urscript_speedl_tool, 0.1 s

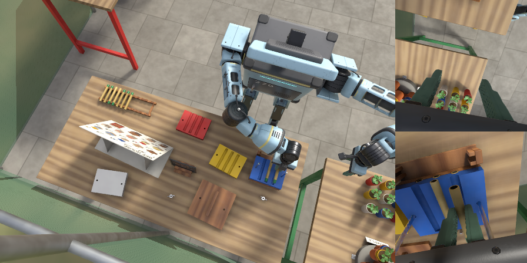R 373 1429 300, -7 98 -18, 94 1 -35, 14. L 616 1216 263, -1 100 0, 35 1 94, 62. Base. Camera 1540, -3 94 33, 100 3 0

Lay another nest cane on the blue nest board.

speedl(in_tool([0.019, 0.001, 0.102, 0.01, 0.00, 0.03]), a=5) # right
rq_move(255) # right
speedl(in_tool([0.000, 0.000, 0.000, 0.00, 0.00, 0.00]), a=5) # left
rq_move(112) # left
set_base([0.000, 0.000, 0.00])
